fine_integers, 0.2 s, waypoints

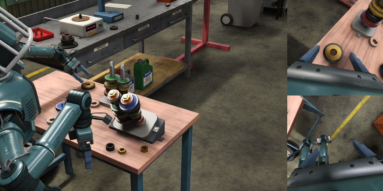R 279 -348 224, -1 0 -100, 0 -100 0, 110. L 447 615 67, 62 -36 -70, -50 -87 1, 96. Base. Camera 150 -1395 985, 27 84 -46, 95 -32 -2
27914,-34786,22390,31412,7,-119,11000,44656,61512,6702,26306,-6994,10993,9646,0,0,0

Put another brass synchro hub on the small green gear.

27896,-34769,22394,31412,7,-119,11000,44984,61364,6102,26305,-7004,10991,9646,-9,7,-2
